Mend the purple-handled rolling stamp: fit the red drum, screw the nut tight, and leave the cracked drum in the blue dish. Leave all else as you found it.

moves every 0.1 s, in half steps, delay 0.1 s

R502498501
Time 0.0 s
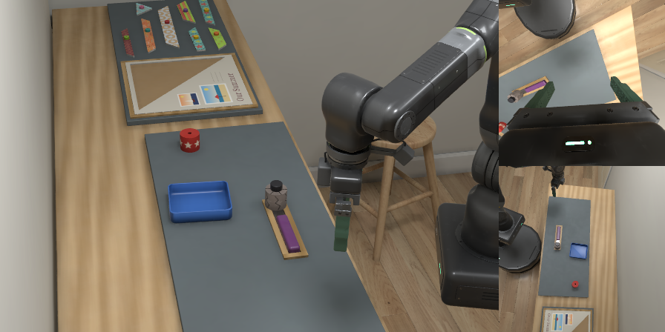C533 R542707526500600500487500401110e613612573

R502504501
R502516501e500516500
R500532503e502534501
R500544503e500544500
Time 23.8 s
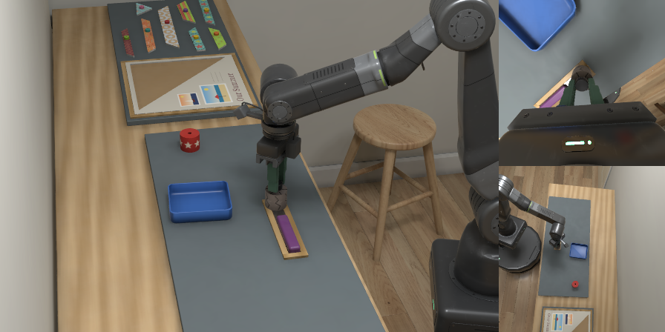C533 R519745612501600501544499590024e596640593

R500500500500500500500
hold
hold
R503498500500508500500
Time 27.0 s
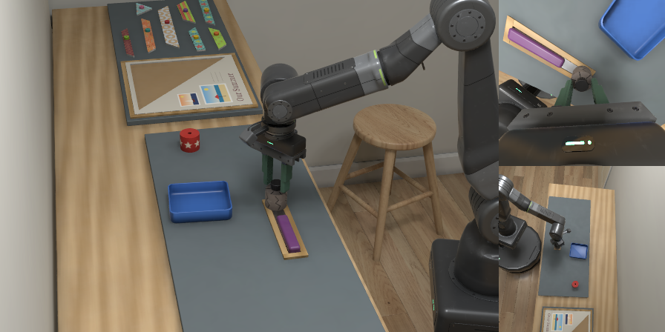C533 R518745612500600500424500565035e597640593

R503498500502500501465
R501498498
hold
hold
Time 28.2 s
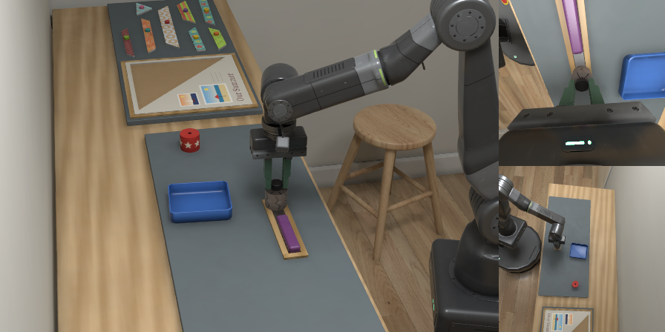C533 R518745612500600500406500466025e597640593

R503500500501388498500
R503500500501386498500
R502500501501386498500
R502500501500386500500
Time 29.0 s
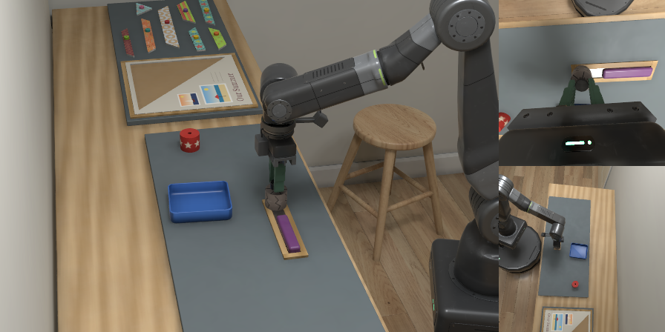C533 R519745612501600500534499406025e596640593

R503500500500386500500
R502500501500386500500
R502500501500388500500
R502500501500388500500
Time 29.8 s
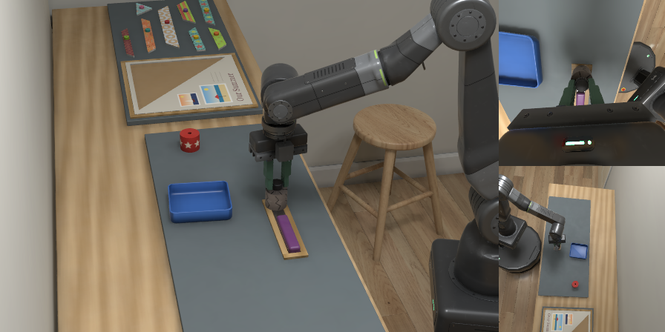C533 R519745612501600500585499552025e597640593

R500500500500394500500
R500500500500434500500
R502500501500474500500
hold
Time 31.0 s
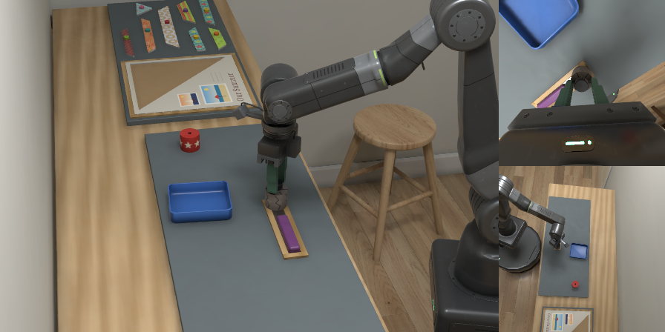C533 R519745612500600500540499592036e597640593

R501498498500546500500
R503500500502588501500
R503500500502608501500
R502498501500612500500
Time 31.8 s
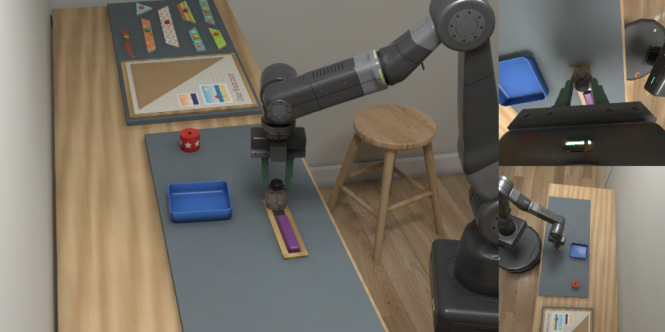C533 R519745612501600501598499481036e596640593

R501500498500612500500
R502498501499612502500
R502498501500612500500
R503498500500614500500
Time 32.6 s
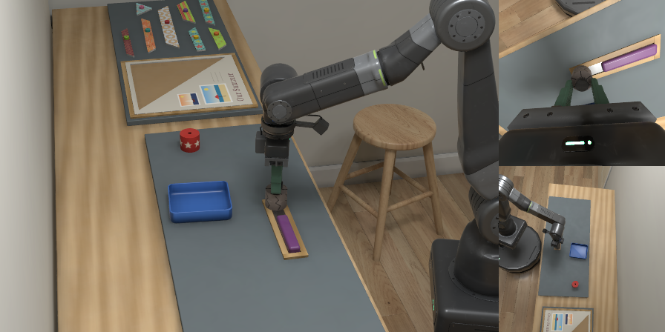C533 R519745612501600500482501402036e596640593

R500498500500612500500
R502498501500612500500
R502500501502612501500
R503500500502612501500
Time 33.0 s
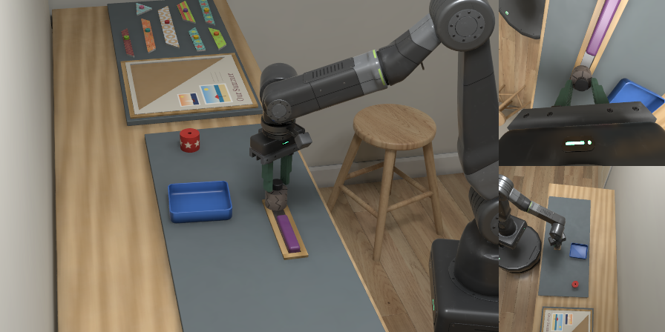C533 R518745612500600500410500456036e597640593

R501498498500612500500
R501498498499612502500
R502500501500612503500
R503500500502606501500
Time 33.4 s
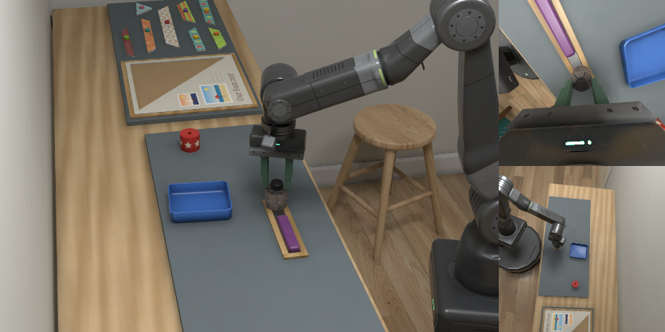C533 R519745612500600500407500536036e597640593

R503498500500568500500
hold
hold
hold
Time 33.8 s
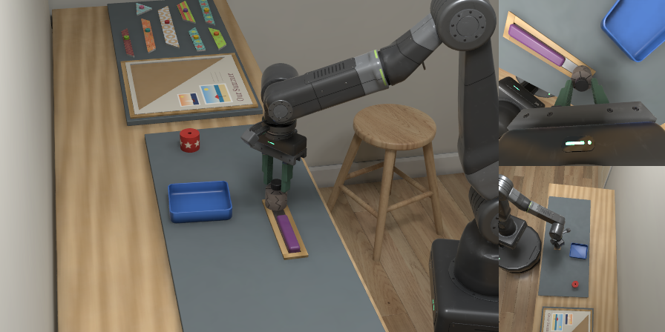C533 R519745612500600500421500562036e597640593

R500500500500500500464
hold
hold
R503498500
hold
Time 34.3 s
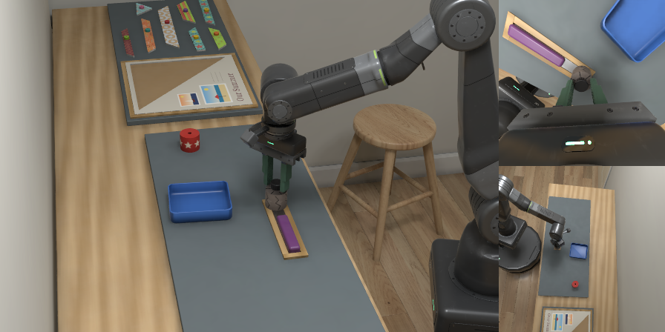C533 R518745612500600500422500562025e597640593

hold
R503498500500474500500
R503498500500430500500
R503498500500398500500
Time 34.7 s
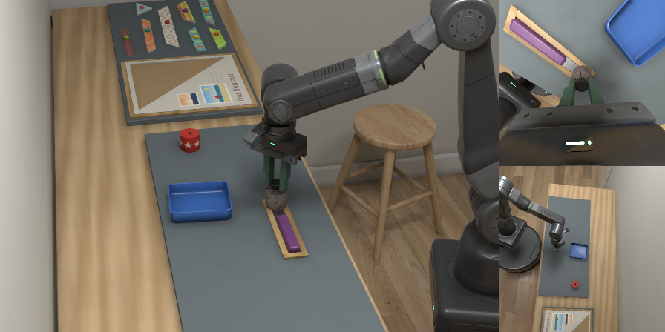C533 R519745612500600500414500551025e597640593

R503498500500388500500
R501498498500388500500
R500498500501388498500
R502498501501386498500
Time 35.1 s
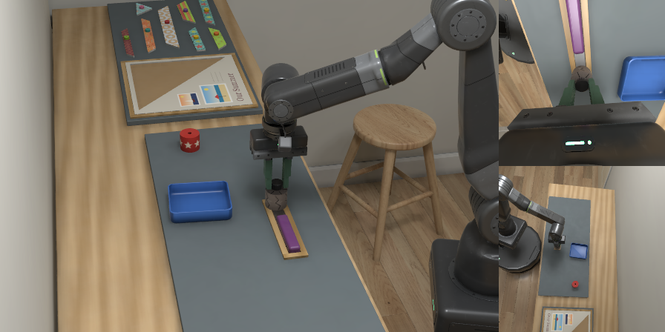C533 R519745612500600500404500472025e597640593

R503498500500386500500
R503498500500386500500
R503498500500386500500
R502498501500386500500
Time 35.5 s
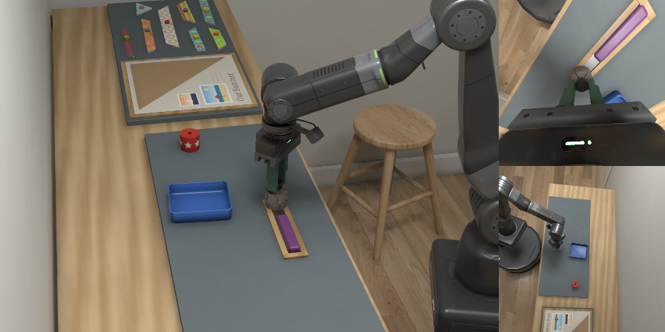C533 R519745612500600500457500410025e597640593

R502498501500386500500
R501498498501386498500
R501498498501386498500
R503498500500386500500
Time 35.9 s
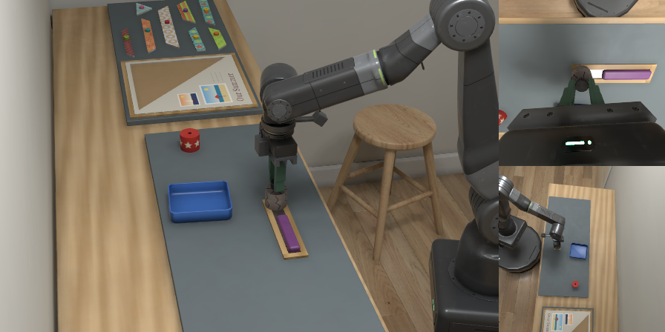C533 R518745612501600500548499412025e596640593

R502498501500388500500
R502498501500388500500
R503498500500386500500
R503498500500386500500
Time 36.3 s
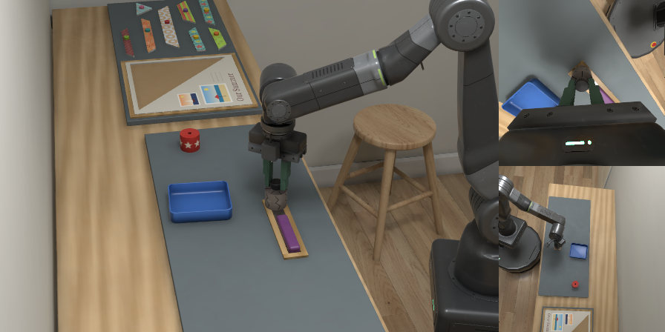C533 R518745612501600500594499466025e596640593

R501498498500386500500
R500498500500386500500
R502498501500386500500
R503498500500386500500
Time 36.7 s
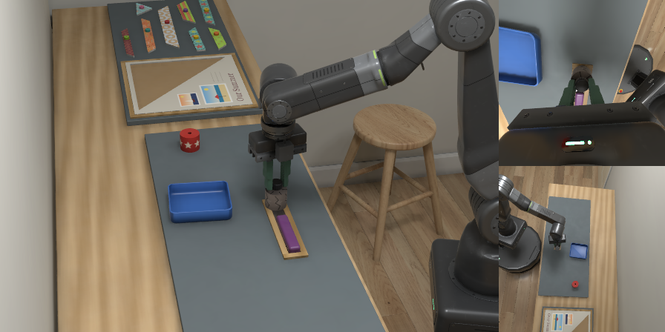C533 R518745612501600501588499548025e596640593

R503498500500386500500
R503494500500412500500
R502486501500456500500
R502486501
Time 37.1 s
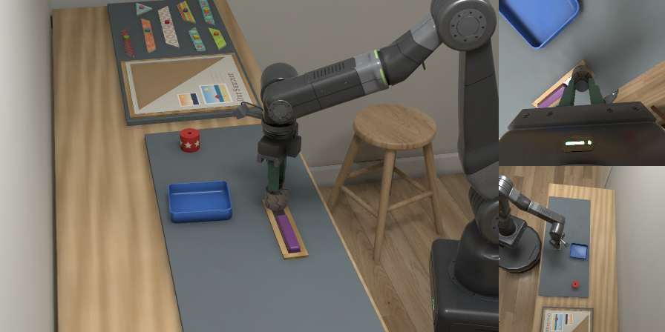C533 R519743612500600501535499594025e597640593

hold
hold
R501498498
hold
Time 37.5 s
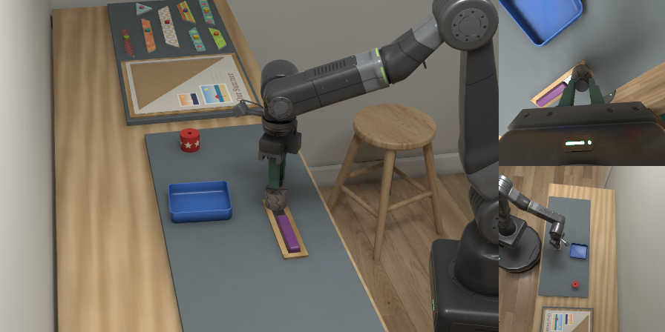C533 R519743612500600501535499594026e598640593

R499494504
R493488512500504500500
R484496528499506502500
R472518547500508500500
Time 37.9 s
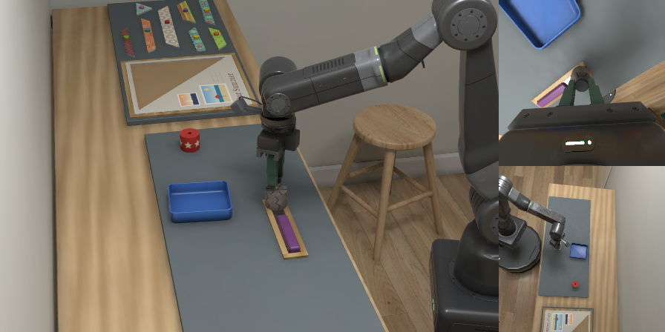C533 R517741614500600501537499593025e597640594

R464538560500510500500
R460546565500512500500
R467546553499510502500
R481548531502506501500
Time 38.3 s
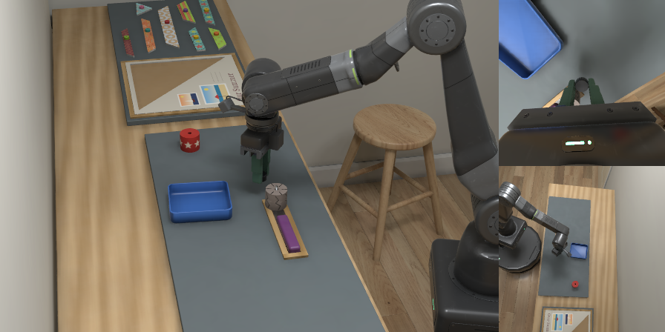C533 R509751628501600500544500590025e584646600

R494542511502504501500
R502528501
R503514500
R503504500
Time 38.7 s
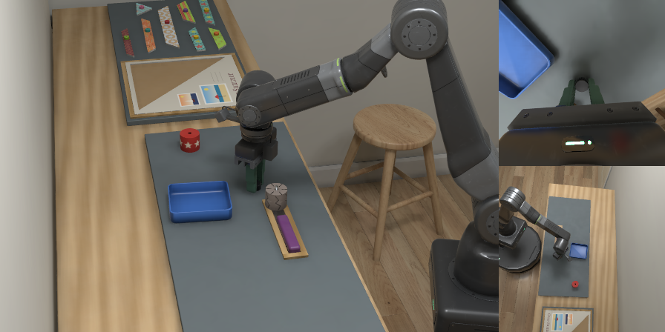C533 R508757629500600500546500589025e580648601

hold
hold
R501498498500500500535
hold
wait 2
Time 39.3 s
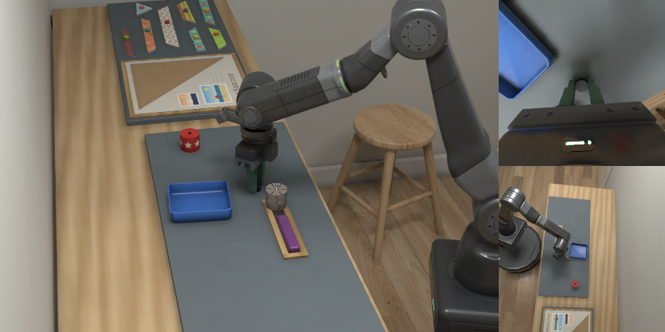C533 R508758629500600500546500589035e580648601

hold
hold
R500490500500500503500
R500472500501498506500
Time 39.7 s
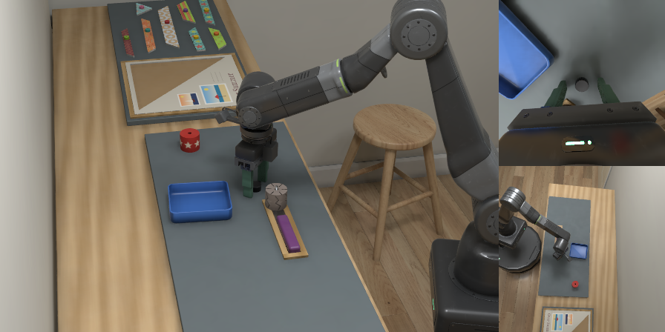C533 R508758629500600500546500589060e580648601

R501448498503496510500
R505426494505494514500
R516426482507490520500
R530444468509488524500
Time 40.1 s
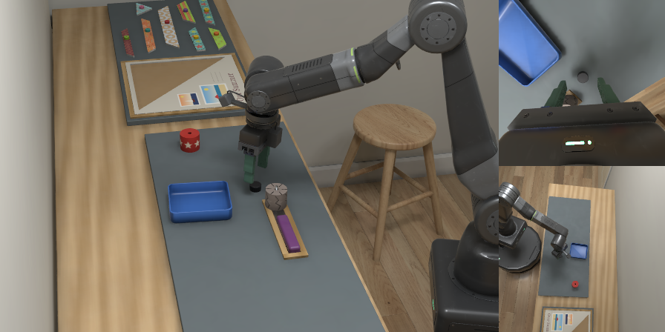C533 R509744627489599503541502591060e592642598

R542468454511488529500
R550486445511486529500
R553494445511486529500
R550496448512488527500
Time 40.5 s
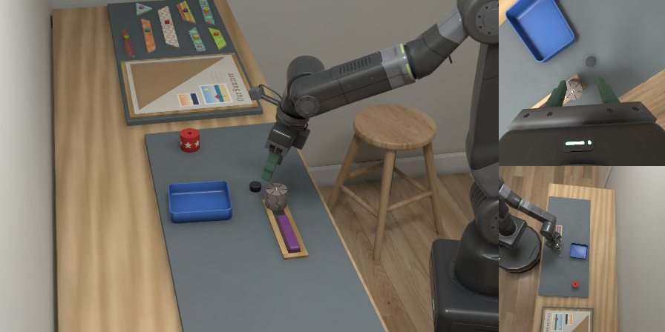C533 R518740617468594509532502595060e613636593

R537502458510490520500
R515514477506494515500
R499518492504496508500
hold
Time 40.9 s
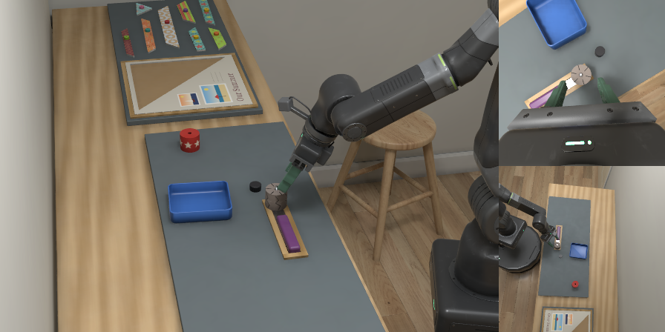C533 R523741611457590512527500596060e622635592

hold
hold
R495512504
R488528506
R482540507
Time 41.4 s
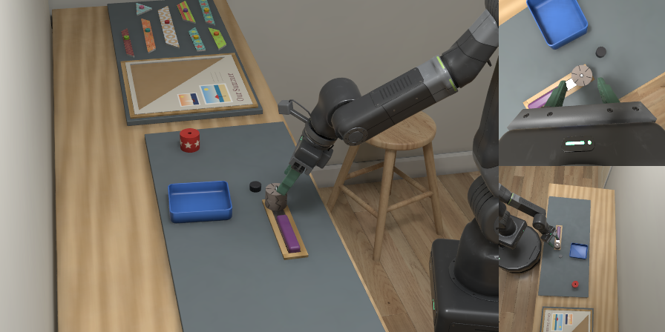C533 R522744611457589512526499596060e617635592

R481540505
R484536505
R488528503
R493514502499500502500
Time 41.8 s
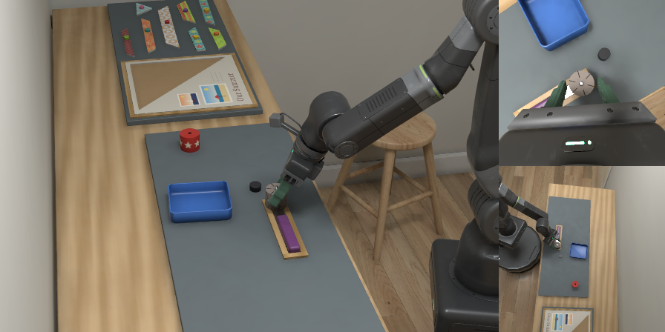C533 R518751612457589512527499596060e610636592

hold
hold
R503500500
R503500500500500500460
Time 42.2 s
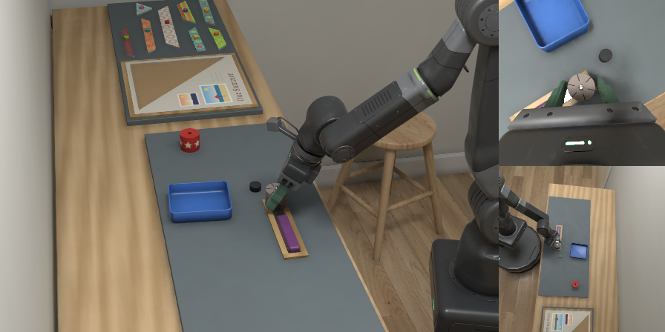C533 R517753613456589512527500596060e608637592

R501500498500500500460
R500498500500500500460
hold
R502500501500500500460
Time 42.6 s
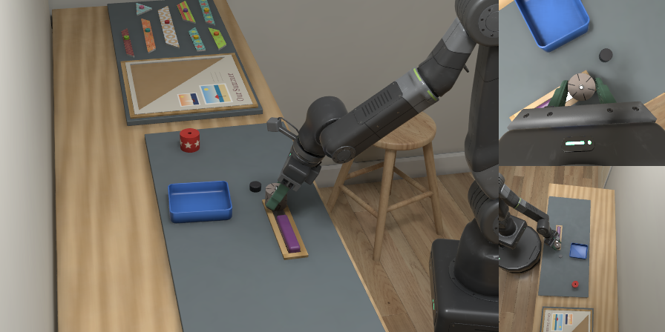C533 R517753613457589512527500596043e607637592

R503500500500500500490
R503496500500500500490
R501480498500500500490
R500462500
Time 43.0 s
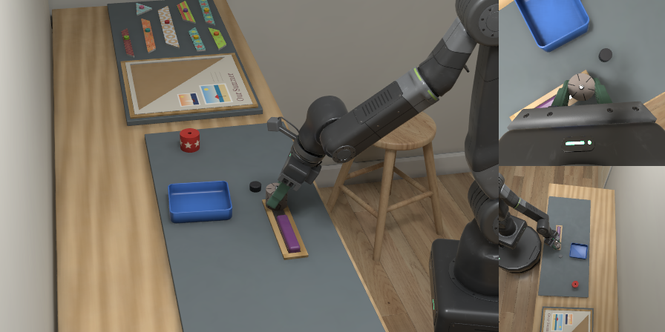C533 R517752613457589512527500596043e609637592

R500446500
R500438500
R500432500
R494432501
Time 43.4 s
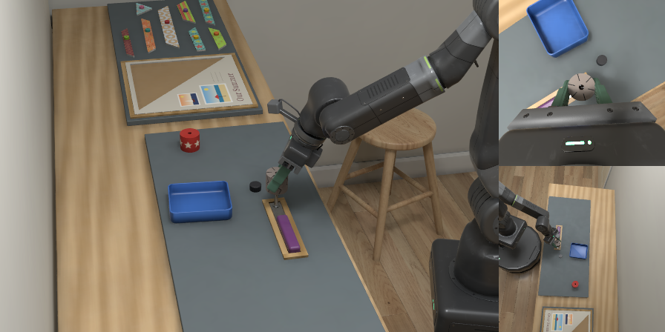C533 R517739613456589512527500596043e618635592

R466448499500502500500
R432472496500504500500
R410502496
R405520495500502500500
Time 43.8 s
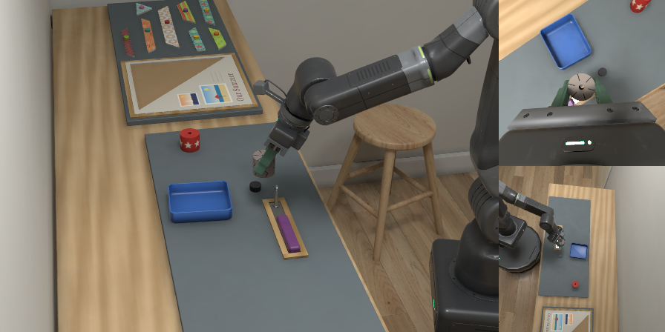C533 R508732612457589513528500596043e615635592

R405526495
R407526497502502501500
R411526497502504501500
R420526496
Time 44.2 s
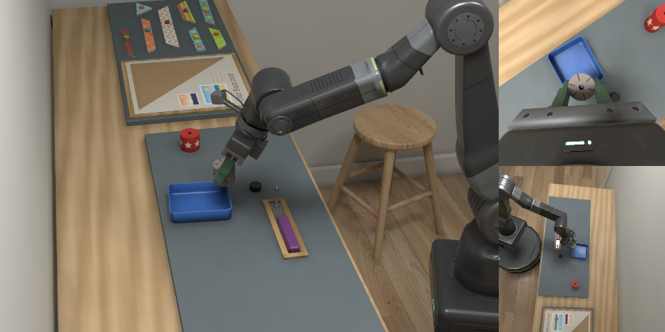C533 R485739611458590514530499595043e590643590

R447526497
R476526499
R494514501
R500504500499502502500
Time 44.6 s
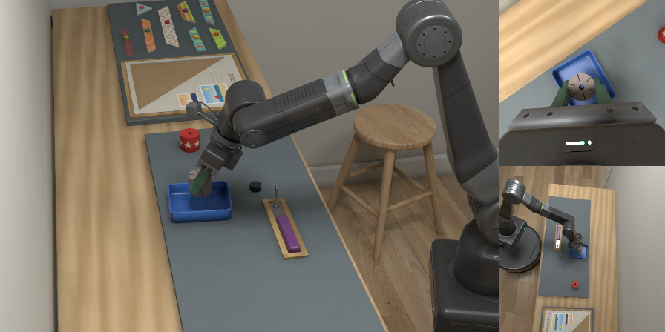C533 R477744611458589514530499595043e582646590

hold
hold
R500512503
R499526504
